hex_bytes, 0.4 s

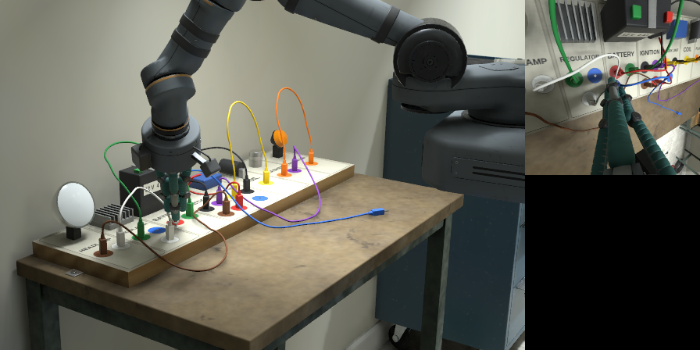R -157 511 1457, -2 89 46, -10 -46 88, 14. Base. Camera 585, 0 29 96, 100 -1 0

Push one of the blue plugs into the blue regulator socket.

8737DB7E9800800800FF5800800800
